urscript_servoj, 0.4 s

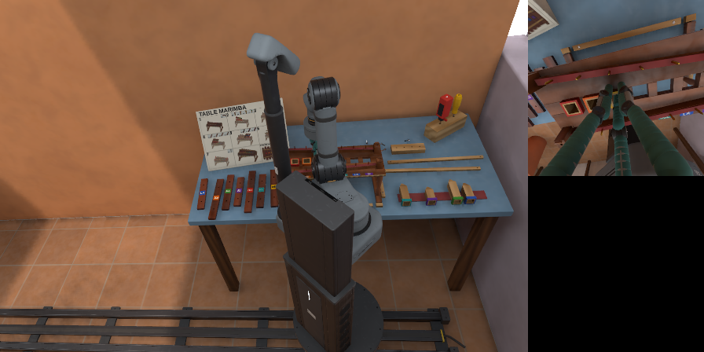R joints -67 12 2 137 -13 47 148, 251 327 180, 1 0 -100, 97 -26 1, 13. Torso joints 745. Base. Camera -547 -501 1329, 36 58 -73, 75 -64 -15
servoj([-1.1749, 0.2179, 0.0310, 2.3972, -0.2231, 0.8236, 2.5781])
rq_move(230)
set_torso([0.745])
set_base([0.000, 0.000, 0.0000])

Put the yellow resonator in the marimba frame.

servoj([-1.1757, 0.2194, 0.0327, 2.3989, -0.2222, 0.8206, 2.5820])
rq_move(204)
